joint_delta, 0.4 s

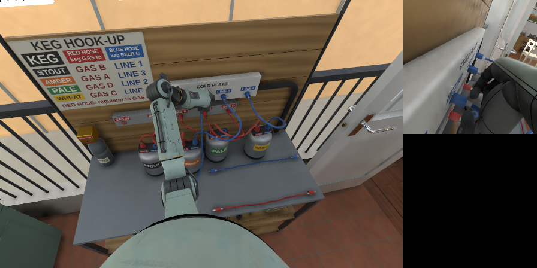R joints -9 34 90 -49 -99 80, 749 -60 356, 37 -14 -92, 8 -98 18, 14, tips 22 33 129, 23 79 131, 8 53 80, -14 50 71. Torso joints 698. Base. Camera 105 -7 953, 63 -5 -78, -9 -100 0

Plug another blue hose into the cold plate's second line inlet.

R499499502499498499497t500502500i500499500m500499508r500498509 B500500500
